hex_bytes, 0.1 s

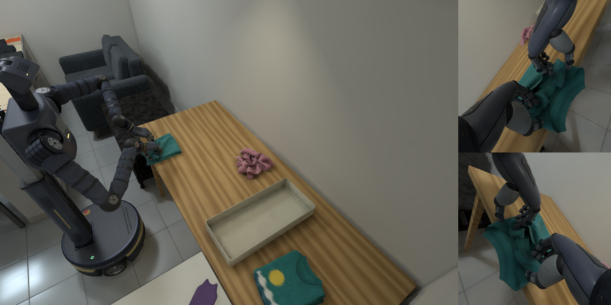R -461 1055 1068, 9 99 6, 43 -9 90, 30, tips 15 24 124, 21 69 125, 4 69 125, -12 69 122, -27 71 109. L -525 1056 1168, 9 99 6, -100 9 -1, 29, tips 15 -25 125, 21 -68 125, 4 -69 125, -13 -70 122, -28 -71 109. Base. Camera 1896, 0 69 72, 100 0 0

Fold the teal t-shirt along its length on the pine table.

80B7ED7F8800800800B0F80080080080080080080080080080080080080080080080680C7F9800800800B11800800800800800800800800800800800800800800800800800800
